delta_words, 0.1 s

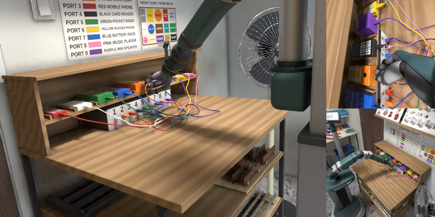R -87 202 1169, -93 29 25, 38 72 58, 1, tips 15 38 124, 23 50 124, 5 57 126. Base. Camera 1117, -2 25 97, 100 8 0

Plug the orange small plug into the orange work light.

R right 0 tipaway 0 open 12t500493500i502511501m500507500 B500500500
